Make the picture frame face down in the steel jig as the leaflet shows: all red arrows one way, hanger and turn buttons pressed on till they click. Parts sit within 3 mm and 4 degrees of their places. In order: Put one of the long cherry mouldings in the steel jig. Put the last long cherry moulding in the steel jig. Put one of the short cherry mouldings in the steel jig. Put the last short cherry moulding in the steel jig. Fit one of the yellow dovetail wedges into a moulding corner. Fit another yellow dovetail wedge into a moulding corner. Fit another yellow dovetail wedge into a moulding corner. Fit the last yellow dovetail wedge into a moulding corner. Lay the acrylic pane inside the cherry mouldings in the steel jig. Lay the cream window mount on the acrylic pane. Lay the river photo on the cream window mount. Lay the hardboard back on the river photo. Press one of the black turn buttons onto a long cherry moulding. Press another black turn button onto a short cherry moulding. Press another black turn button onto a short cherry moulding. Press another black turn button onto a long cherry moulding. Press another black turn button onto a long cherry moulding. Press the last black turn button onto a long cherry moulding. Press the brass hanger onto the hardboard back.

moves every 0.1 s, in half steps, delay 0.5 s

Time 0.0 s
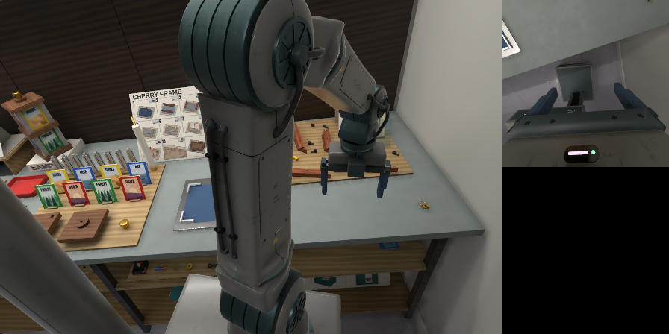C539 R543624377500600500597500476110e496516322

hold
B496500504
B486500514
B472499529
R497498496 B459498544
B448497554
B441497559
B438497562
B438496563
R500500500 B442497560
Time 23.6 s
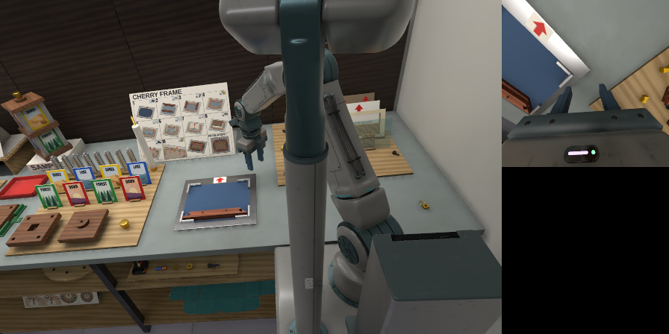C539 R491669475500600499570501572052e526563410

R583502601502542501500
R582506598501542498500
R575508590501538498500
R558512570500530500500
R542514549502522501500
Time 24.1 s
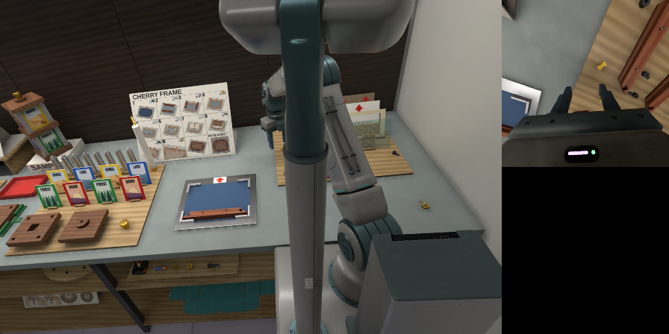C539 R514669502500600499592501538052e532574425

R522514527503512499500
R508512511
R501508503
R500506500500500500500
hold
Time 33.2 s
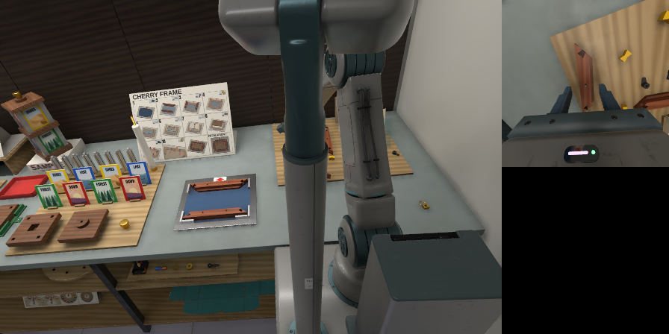C539 R533673465500600500524500597052e546555402

R500540500
R498530499
R498516499
hold
hold
R500500500500502500460
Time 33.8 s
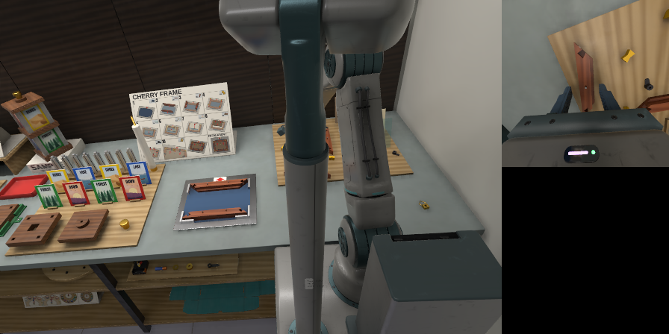C539 R533678465500600500524500597052e545557406

R500500500500502500460
R500500500500500500460
hold
hold
hold
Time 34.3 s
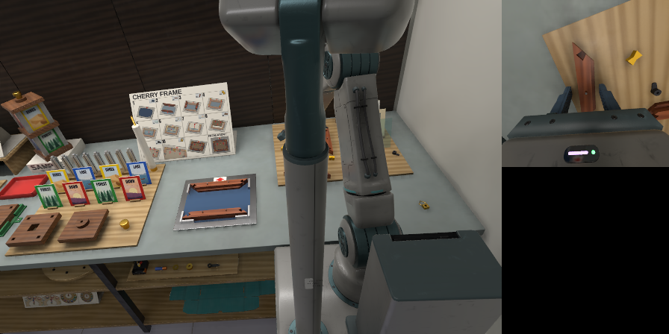C539 R532681465500600500525500597040e545558407

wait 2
R498480499500498500500
R490460497500492500500
R466452487500470500500
R440456476500448500500
R422468469500432500500
R414480467500426500500
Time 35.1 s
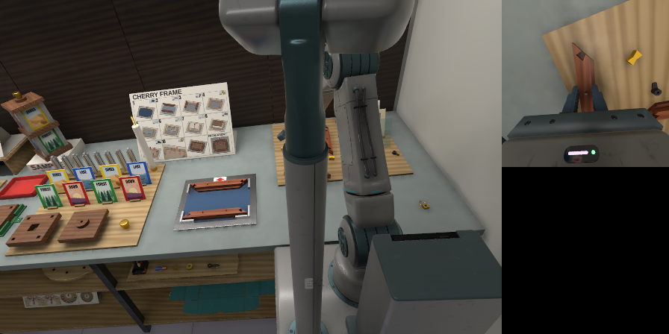C539 R532680465500600500524500597024e545557406

R414490467500424500500
R414494467500424500500
R412496466499424502500
R412500466499424502500
R412502466500424500500
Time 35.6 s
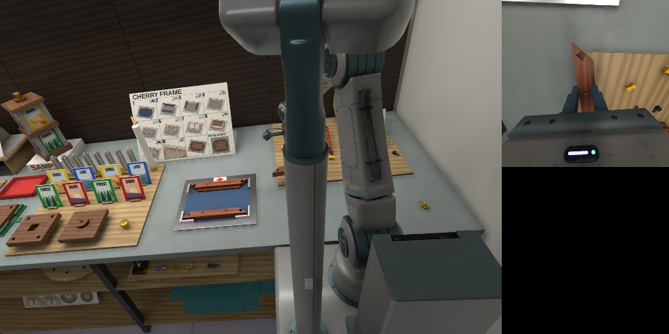C539 R516670459501600500477500597024e543553399

R414502467500424500500
R415506468500426500500
R422508471500432500500
R439510475499446502500
R457512483499462502500
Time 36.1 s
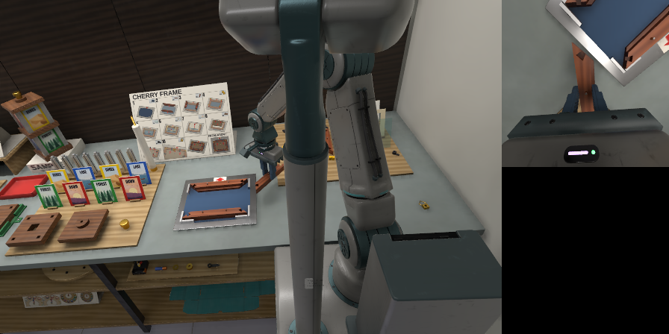C539 R493669450501600500419500558024e538554401

R476514490500480500500
R488512496500492500500
R498508499
hold
hold
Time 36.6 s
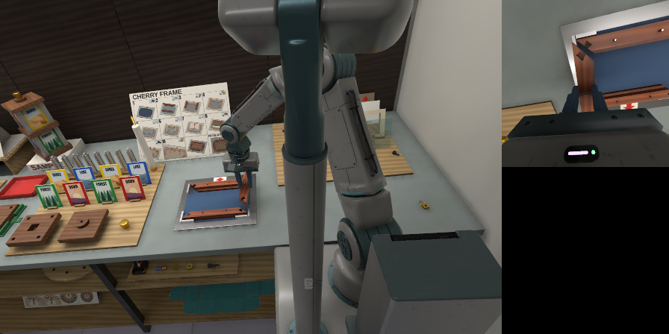C539 R475672444501600500400501506024e532559406

R500500500
hold
hold
hold
R504506500
R506514501
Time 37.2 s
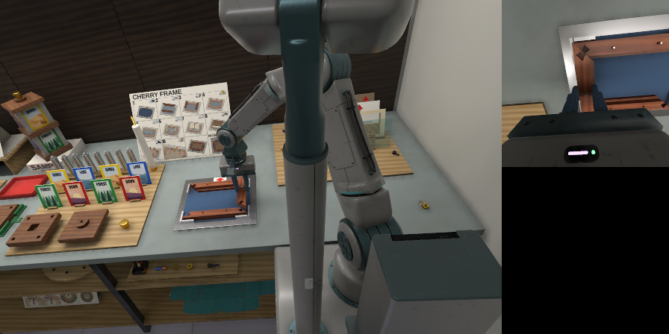C539 R473674443501600500400501503024e531560407

R504518500
R501516498
R498512499
R496508500
R496512500
R498516499
R502516501
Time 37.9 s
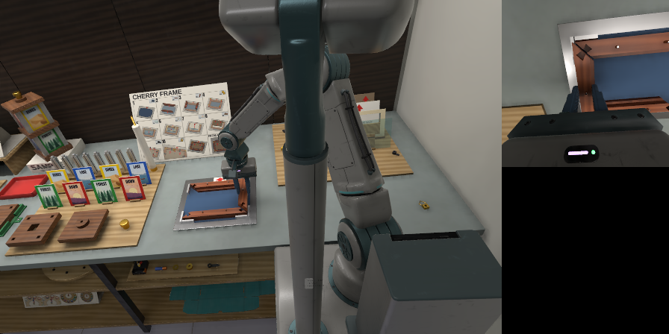C539 R474677443501600500400501503024e530561409

R502512501
R500508500
hold
hold
R500502500500500500514
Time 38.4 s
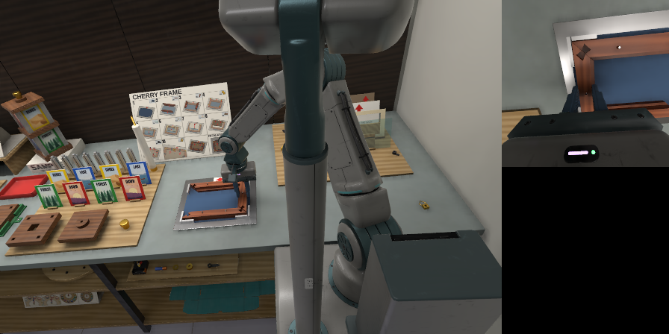C539 R473681443501600500400501503024e529563411

hold
hold
hold
hold
hold
R502480501500500500514
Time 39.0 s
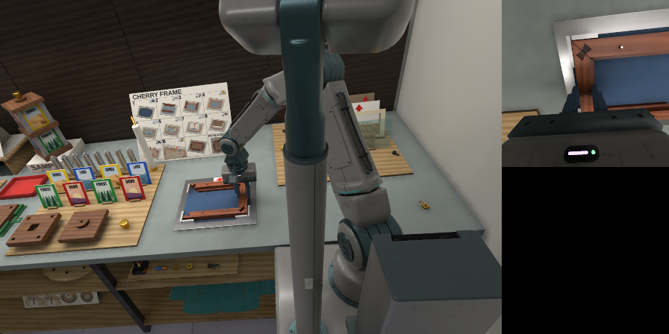C539 R473681443501600500400501503037e529563411

R506460505500506500500
R528450521500528500500
R549454536500552500500
R566466547500568500500
R570478552500574500500
R573486555500576500500
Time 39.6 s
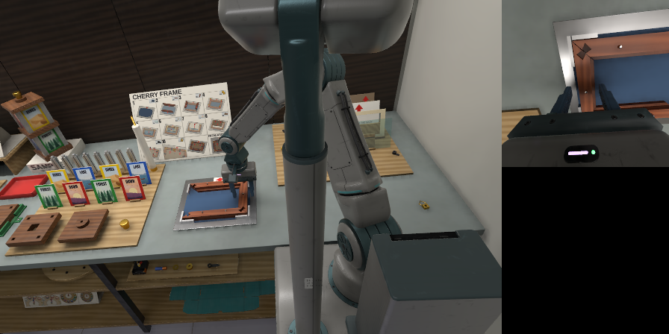C539 R474678444501600500400501504052e530561409

R573492555500576500500
R574496554500578500500
R572498553500578500500
R572500553501576498500e504502506
R571500554501576498500
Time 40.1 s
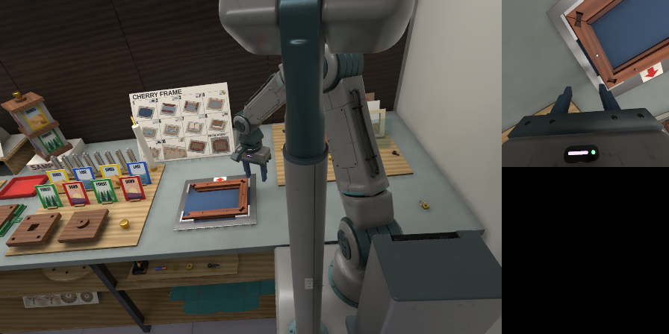C539 R490669455500600500420500560052e537557405

R571500554500576500500
R574500554500576500500
R574500554500576500500
R572500553500576500500
R572500553500576500500
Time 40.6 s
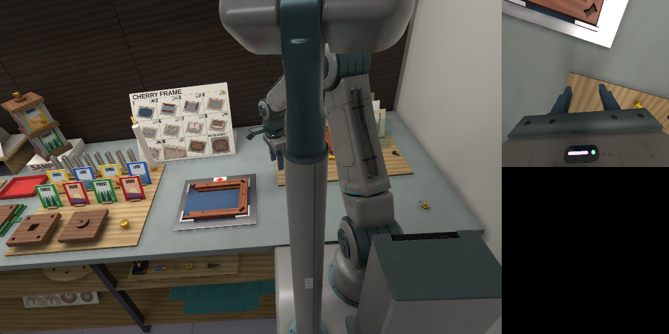C539 R509669469500600500480500598052e540557406

R572500553500576500500
R571500554501576498500
R573502555501576498500
R572504553500576500500
R572504553502576501500
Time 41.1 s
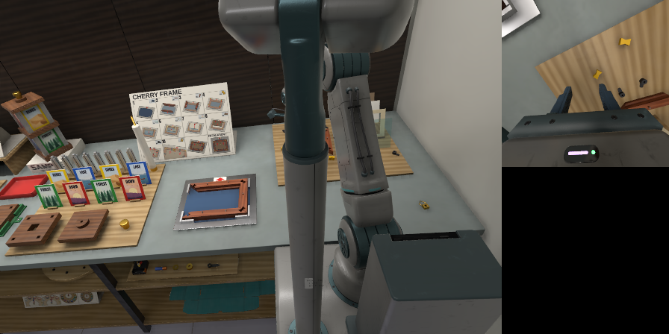C539 R529669484500600500549500587052e543561412

R568506551502574501500
R563508548500568500500
R552512538500554500500
R538514526500538500500
R520512515501522498500
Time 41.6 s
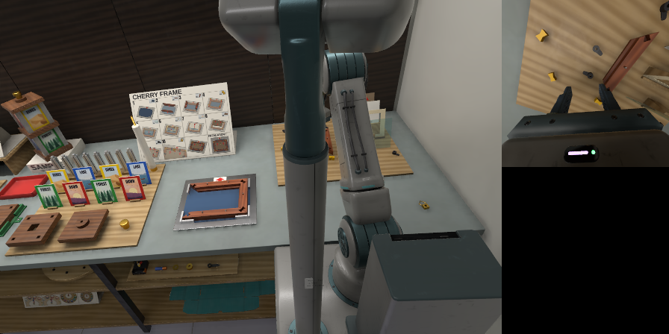C539 R549669498500600500594500534052e545568421

R508510506
R500508500500502500500
R500504500
R500502500
hold
